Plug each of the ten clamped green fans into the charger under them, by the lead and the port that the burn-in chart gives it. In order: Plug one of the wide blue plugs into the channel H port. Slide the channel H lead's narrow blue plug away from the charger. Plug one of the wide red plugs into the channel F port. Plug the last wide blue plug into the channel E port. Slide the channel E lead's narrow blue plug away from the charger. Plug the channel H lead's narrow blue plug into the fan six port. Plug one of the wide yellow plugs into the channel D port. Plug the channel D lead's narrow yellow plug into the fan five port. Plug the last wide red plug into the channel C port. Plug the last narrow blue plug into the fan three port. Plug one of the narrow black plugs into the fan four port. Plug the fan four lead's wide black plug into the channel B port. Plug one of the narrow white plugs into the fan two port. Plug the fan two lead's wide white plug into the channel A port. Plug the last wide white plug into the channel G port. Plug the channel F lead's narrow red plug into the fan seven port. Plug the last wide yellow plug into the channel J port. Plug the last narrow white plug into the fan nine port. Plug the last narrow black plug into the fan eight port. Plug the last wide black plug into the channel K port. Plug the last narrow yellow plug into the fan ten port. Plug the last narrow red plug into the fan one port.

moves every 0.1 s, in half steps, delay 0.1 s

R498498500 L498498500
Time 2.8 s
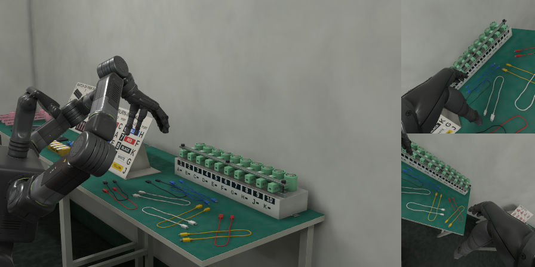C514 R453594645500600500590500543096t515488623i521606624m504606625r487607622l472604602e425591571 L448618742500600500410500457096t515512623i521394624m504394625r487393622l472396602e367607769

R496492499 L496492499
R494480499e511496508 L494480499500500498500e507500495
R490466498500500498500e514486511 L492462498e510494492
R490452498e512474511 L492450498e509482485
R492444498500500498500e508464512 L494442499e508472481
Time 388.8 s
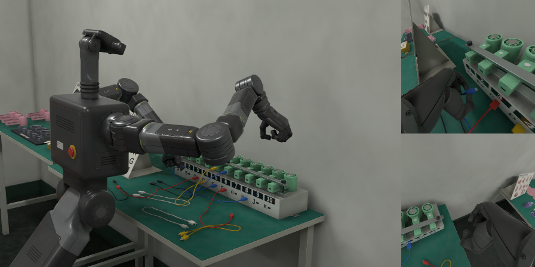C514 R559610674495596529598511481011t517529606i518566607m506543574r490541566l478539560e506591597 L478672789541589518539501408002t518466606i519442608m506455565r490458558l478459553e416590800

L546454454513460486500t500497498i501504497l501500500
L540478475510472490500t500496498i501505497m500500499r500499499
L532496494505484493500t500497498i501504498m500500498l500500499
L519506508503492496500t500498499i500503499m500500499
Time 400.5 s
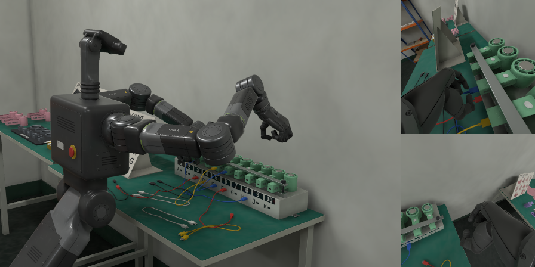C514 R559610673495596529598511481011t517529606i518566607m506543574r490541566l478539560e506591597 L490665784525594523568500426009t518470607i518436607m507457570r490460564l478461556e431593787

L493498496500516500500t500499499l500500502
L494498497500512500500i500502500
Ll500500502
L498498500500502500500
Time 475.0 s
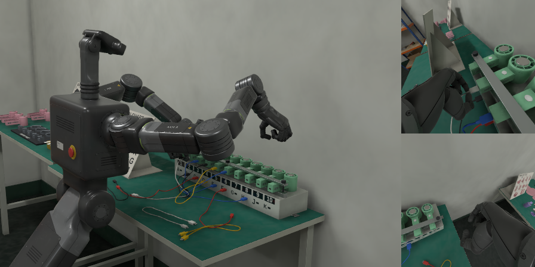C514 R559609674496596529597511480011t518528607i518565608m507544574r490540566l479540560e505587597 L480666796527594521561500421000t517464606i519447607m507457566r490460559l479460553e421585796

Lt503477485m500499498r500499499l500499499
Li504519486r500499499l500499499
L500498502500498500500t502481488i503516490m500499498r500499498
L504498503500494498500t502483489l500499499
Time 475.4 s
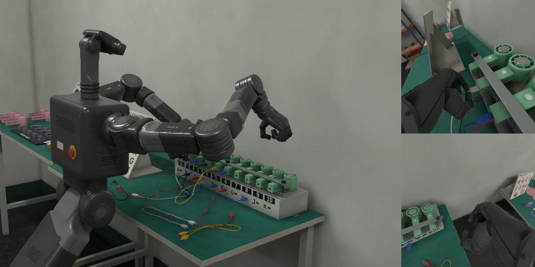C514 R559609674496596529597511480011t518528607i518565608m507544574r490540566l479540560e505587597 L480666796527594521561501420000t518462606i520449606m507456564r490459557l478459552e421585796

L506498503500492498500t503481487i504517488r499499499
L507496505500492500500t503479485i504519486r499499499
L509496508500494500500
L511496508500492500500t503479486r500499500
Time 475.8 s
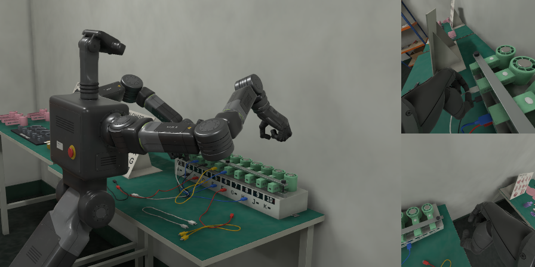C514 R559609673496596529597510480011t518528607i518565608m507544574r490540566l479540560e505587597 L480666796526594523564501424000t517462605i519449606m507455563r490458556l478458551e422585795

L511496508500492500500
L512496511500492500500
L514498511
L514500511
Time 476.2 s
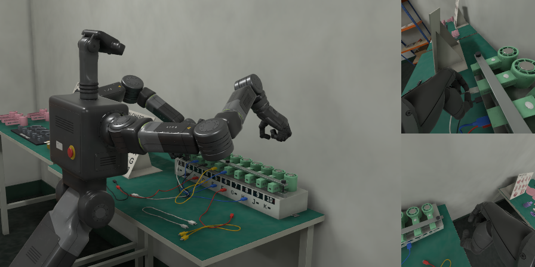C514 R558609673496596529597510480011t518528607i518565608m507544574r490540566l479540560e505587597 L480665797525594524568501427000t516461605i519448606m507455563r490457556l478458551e423586794

L512502511
hold
hold
hold
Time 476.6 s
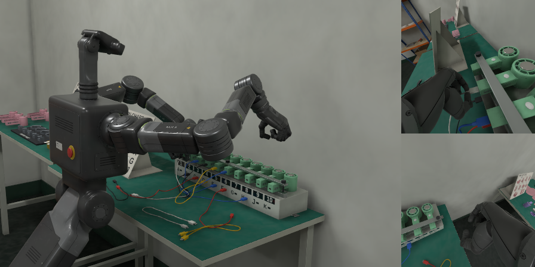C514 R558609673496596529597510480011t518528607i518565608m507544574r490540566l479540560e505587597 L480666797525594524569501427000t516461605i519448606m507455563r490457556l478458551e424586794

hold
L505498505t504482489i504517489m500500501
L498500500t503493497i501506496m500501505r500501504l500501501
L496500499500502500500t502506500i499492500m499501510r500502508l500501504
Lt501510502i498487501m499500507r500502506l501502505
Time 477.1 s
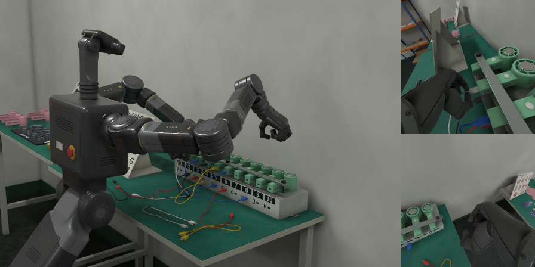C514 R559609673496596529597510480011t518528607i518565608m507544574r490540566l479540560e505587597 L480666797525594525568501427000t516461605i519448607m507456564r490457557l478458551e423586794

L496498499500506500500t501511502i498486501m500500503
L494496497500510500500t500509501m500500502r500500502
L493496495498514500500t500503500i500497500m500500502r500500502l500500502
L495496495498514500500t500499499i500501500m500500503r500500502
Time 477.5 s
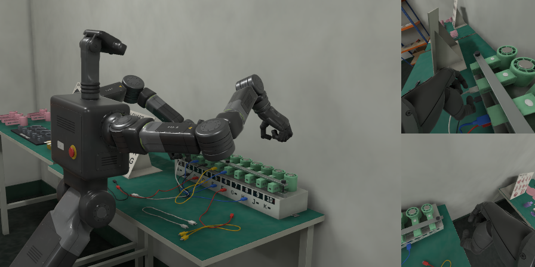C514 R559609674496596529597511480011t518528607i518565608m507544574r490540566l479540560e505587597 L480666796526594524566501425012t518472607i517434608m506456571r490459563l479460556e423586795

Lt500498500r500500502l500500502
Ll500500502
hold
hold
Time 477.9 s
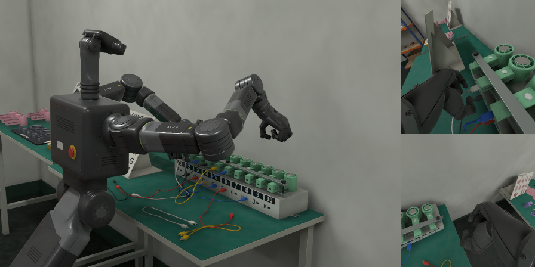C514 R559609674496596529597511480011t518528607i518565608m507544574r490540566l479540560e505587597 L480666796528594521561500421011t518472607i517434608m506457574r490459566l478460559e421585796

L487482493500496500500t500502500i500499500l501501501
L475466483500490500500
L460458466500472500500e504476493
L448468453500454500500i500499500
L447482447502442500500e522494480
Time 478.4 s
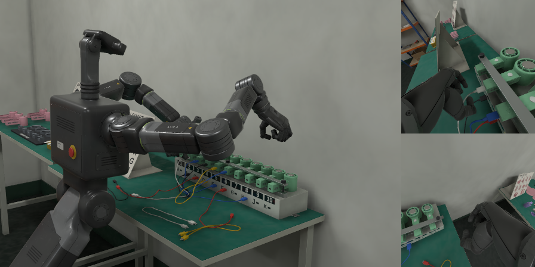C514 R559609674496596529597511480011t518528607i518565608m507544574r490540566l479540560e505587597 L476661793526594524567500426013t518473606i517434608m506456574r490459566l479461560e421582796

L447492447502438500500e527494477
L453496448502438498500e525494478
L451498450502436498500
L453498450500438500500
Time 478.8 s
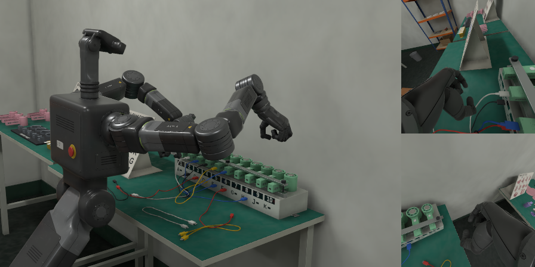C514 R559610674496596529597511480011t518528607i518565608m507544574r490540566l479540560e505587597 L466659783515593533590500457014t518473606i517433608m506456574r490459566l479461560e425580792

L451498450500438500500
L453498450500438500500
L453498450502438500500
L453498450502438502500
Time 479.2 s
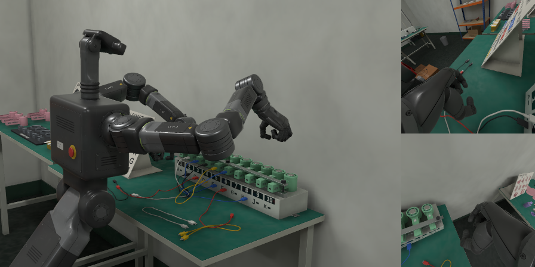C514 R559609674496596529597511480011t518528607i518565608m507544574r490540566l479540560e505587597 L457658773502593538600500497014t518473606i517433608m506456574r490459566l479461560e426583792

L451500450502438502500
L452500452500438500500
L452502452500438500500
L452508454500438500500e473508523
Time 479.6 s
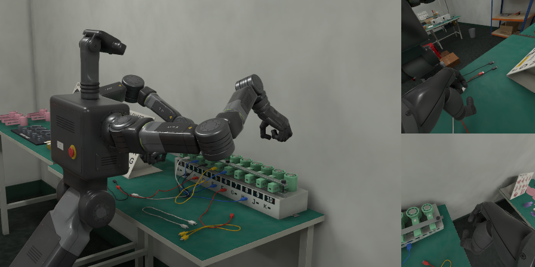C514 R559609674496596529597511480011t518528607i518565608m507544574r490540566l479540560e505587597 L447658763485592536593500537014t518473606i517433608m506456574r490459566l479461560e423585794

L452520454502440502500e473516523
L456546457502444502500e470538527
L459570459500448502500
L469582471500462500500
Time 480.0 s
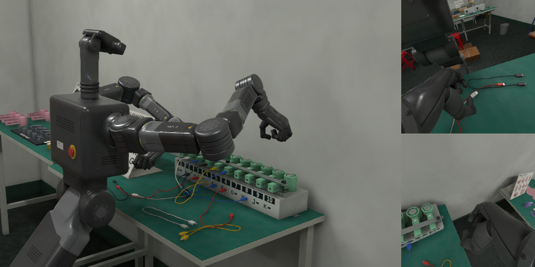C514 R559609674496596529597511480011t518528607i518565608m507544574r490540566l479540560e505587597 L438662754471591529571500571014t518473606i517433608m506456574r490459566l479461560e418589799

L479578482500476500500
L489564492500488498500
L494544497
L498522500
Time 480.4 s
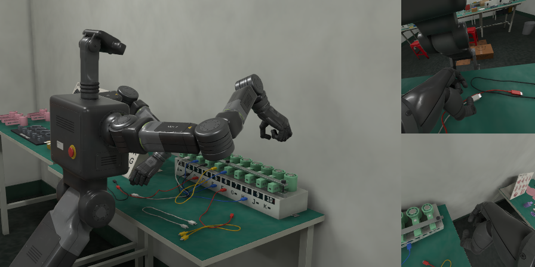C514 R559609674496596529597511480011t518528607i518565608m507544574r490540566l479540560e505587597 L434678749466591523556500583014t518473606i517433608m506456574r490459566l479461560e416599801

L496508499498500500500
hold
L498498502
hold
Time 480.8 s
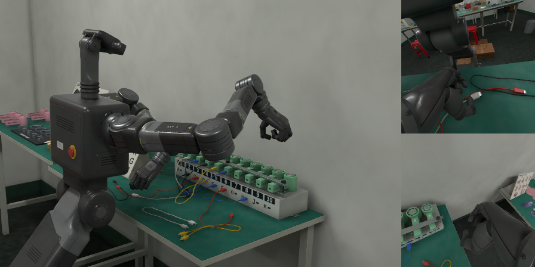C514 R559609674496596529597511480011t518528607i518565608m507544574r490540566l479540560e505587597 L433681749466591522555500583014t518473606i517433608m506456574r490459566l479461560e416601801

hold
L495510505500498500500
L490524510500494500500
L487536514500492500500
L489538514500494498500
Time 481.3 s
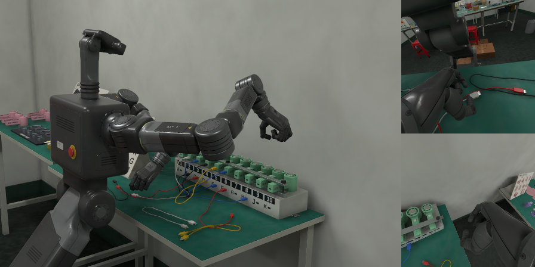C514 R559609673496596529597511480011t518528607i518565608m507544574r490540566l479540560e505587597 L433683750465591521554501584014t518473606i517433608m506456574r490459566l479461560e415602801

L494530511500500498500
L500520510500508498500
L511510514500518500500
L516504522500526500500
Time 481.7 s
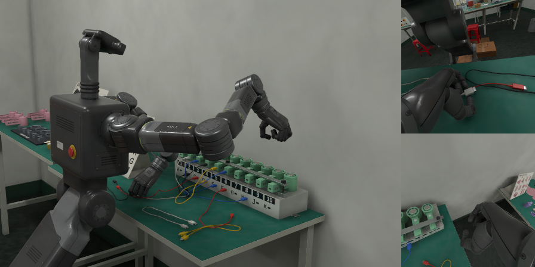C514 R559609674496596529597510480011t518528607i518565608m507544574r490540566l479540560e505587597 L432689752466592521553500585014t518473606i517433608m506456574r490459566l479461560e414605801

L520500524500532500500
L519498526500532500500
L515494519502528500500
L510490510500522500500
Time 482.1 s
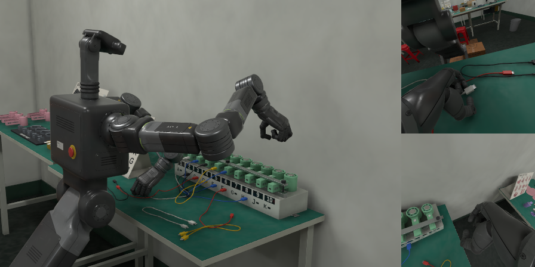C514 R559609673496596529597511480011t518528607i518565608m507544574r490540566l479540560e505587597 L436690756470592527568500573014t518473606i517433608m506456574r490459566l479461560e419606798

L504486499500512498500
L499486494
hold
hold
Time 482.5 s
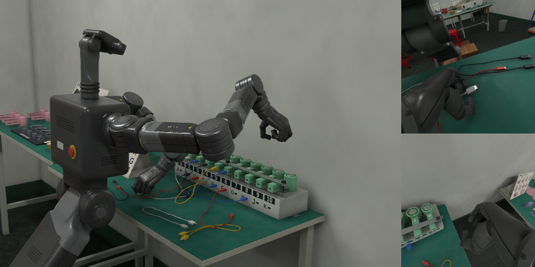C514 R559609674496596529597511480011t518528607i518565608m507544574r490540566l479540560e505587597 L438688757474592530575500566014t518473606i517433608m506456574r490459566l479461560e421604796

hold
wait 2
L496502499500494500500
L494506499500488500500
L492512498500484500500
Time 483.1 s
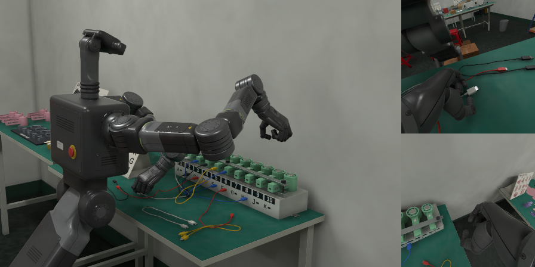C514 R559609674496596529597511480011t518528607i518565608m507544574r490540566l479540560e505587597 L437688757473591530574500568014t518473606i517433608m506456574r490459566l479461560e421604797

L492518498500484500500
L494516499
L496512499
hold
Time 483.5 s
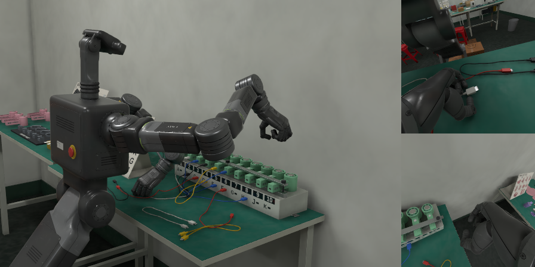C514 R559609674496596529597511480011t518528607i518565608m507544574r490540566l479540560e505587597 L436691757470591528568500574014t518473606i517433608m506456574r490459566l479461560e419606798

hold
Lt499500500
hold
hold
Lt499495500i500505500
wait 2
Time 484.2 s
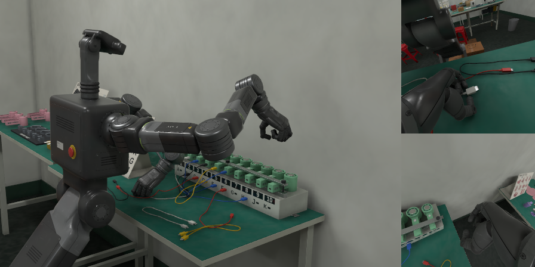C514 R559609674496596529597511480011t518528607i518565608m507544574r490540566l479540560e505587597 L436691756470591528568500574011t518472606i518435607m506456574r490459566l479461560e419607798

Li501504500
Li501504501
Lt500498501i501504501
Lt500497500i500502500
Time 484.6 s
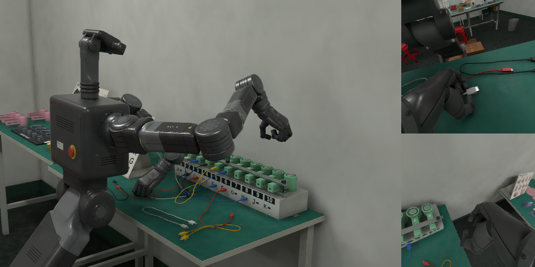C514 R559609674496596529597511480011t518528607i518565608m507544574r490540566l479540560e505587597 L436691756470591528568500574006t518469606i519440608m506456574r490459566l479461560e419607798

Lt500499499i500501499
Lt500497498i500504497m500500497r500500497l500500498
Lt500495497i501506496l501500497
Li501506497m500500497r500500497
Lt500494498i501507498m500500497r500500497l501499497
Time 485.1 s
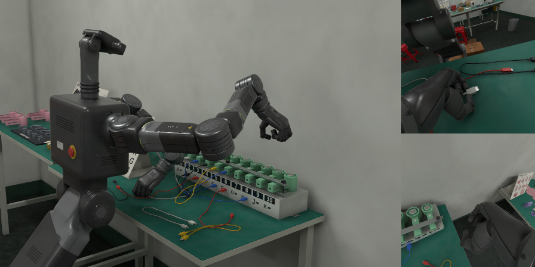C514 R559609674496596529597511480011t518528607i518565608m507544574r490540566l479540560e505587597 L436691756470591528568500574004t518467605i518440607m506456571r490459564l479461558e419607798

Lm500500497r500500497
Lm500500497l500500498
Li501507497m500500497r500500497l500500498
hold
L498498502m500500497r500499497l500499498
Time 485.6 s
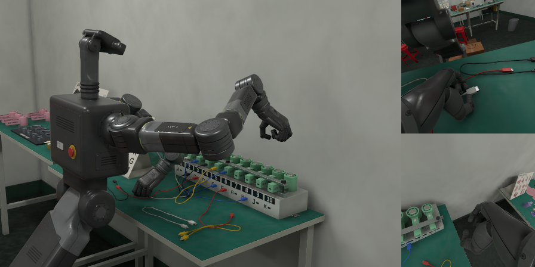C514 R559609674496596529597511480011t518528607i518565608m507544574r490540566l479540560e505587597 L436691756470591527568500574004t518467606i518440608m507456567r490460560l479461555e419607798

L498492502
L498484502
L498474500t500497498i501505497m500499498r500499498l500499498
L498464500t500499499i501503498l500499499
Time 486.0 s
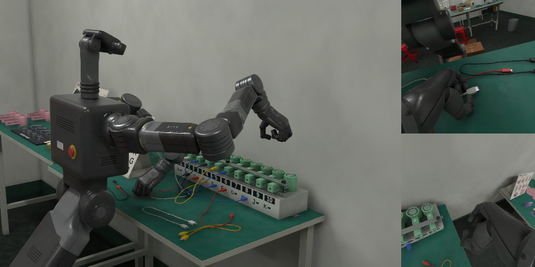C514 R559609674496596529597511480011t518528607i518565608m507544574r490540566l479540560e505587597 L436690757470591528568500573004t518467606i518440608m507456565r490459558l479460553e419606798

L498456500m500499500r499499500l500499500
L498458502m500500502
L498466502t499499499r500500502l500500501
L498478500
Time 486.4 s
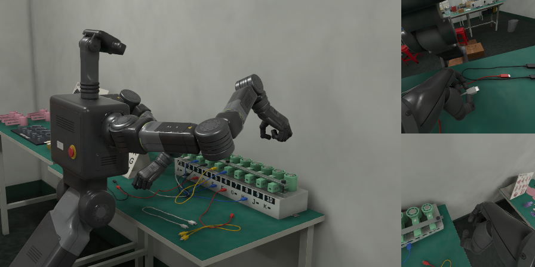C514 R559609674496596529597511480011t518528607i518565608m507544574r490540566l479540560e505587597 L436683756471591528568500573005t518467606i519440608m507455564r490458557l478459552e418601799

L498490500
hold
hold
L498490508500508500500
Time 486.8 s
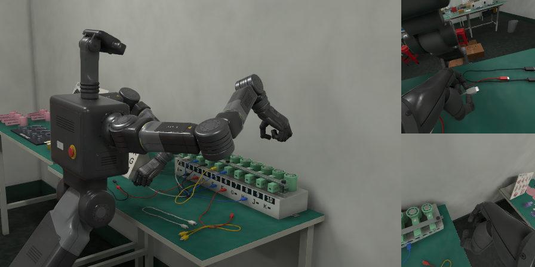C514 R559609674496596529597511480011t518528607i518565608m507544574r490540566l479540560e505587597 L436680756470591528568500573005t518467606i519440608m507455565r490458558l478459552e417600800

L500482518500518500500
L506482534500536500500
L507492546500550500500
L508502554500560502500e522486484
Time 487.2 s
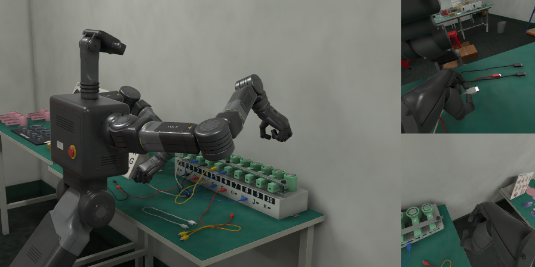C514 R559609674496596529597511480011t518528607i518565608m507544574r490540566l479540560e505587597 L437678761475591532579500562005t518467606i519440608m507455565r490458558l478459552e418598799

L507506556500560502500t500498499i500504498l501500501
L509508557502560500500i500505498l501500500
L510508555500560500500t500497499m500500499r499499499
L510508555502560500500t500496498i501506497m500500498r499499498l500500499
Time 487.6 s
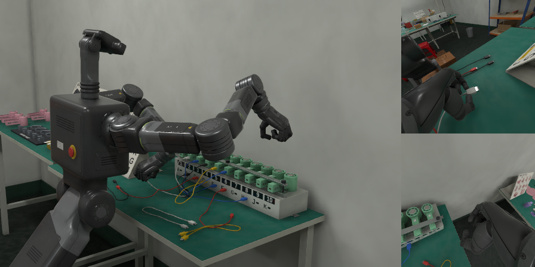C514 R559609674496596529597511480011t518528607i518565608m507544574r490540566l479540560e505587597 L440679772489591539597501526005t518467606i518440608m507455565r490458559l479459553e421596797

L514506554502562500500t500495498i501507497l500499498
L516504552502562500500t500494497
L521500551500562500500r500500499
L523500549500560500500
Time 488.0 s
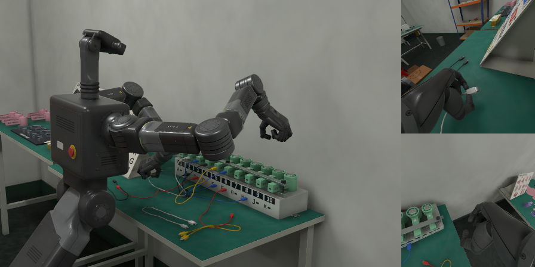C514 R559609674496596529597511480011t518528607i518565608m507544574r490540566l479540560e505587597 L444681783505591541599502485004t518467606i518440608m507455563r489457557l478458551e421593797

L527498550502558500500
L529498549502560500500
L535496552502560500500e474490519
L545496554500560500500e462506527
